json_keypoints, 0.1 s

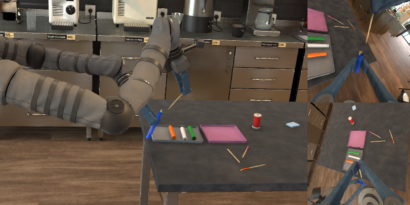R 691 -318 232, 52 12 -85, -16 -96 -24, 2. L 614 -257 108, 15 -80 -58, -80 -44 40, 14. Camera -271 -1370 699, 58 74 -35, 80 -60 7
{"right": {"points": [628.8, -332.7, 333.1, 692.9, -307.3, 234.2, 689.4, -328.8, 229.0]}, "left": {"points": [595.4, -161.2, 178.1, 600.4, -264.5, 115.0, 627.4, -249.6, 101.7]}}

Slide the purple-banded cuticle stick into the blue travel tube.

{"right": {"points": [630.2, -286.8, 338.8, 693.6, -257.5, 240.7, 695.5, -277.2, 238.1]}, "left": {"points": [603.0, -150.1, 177.9, 607.9, -250.2, 111.1, 623.4, -241.3, 101.9]}}
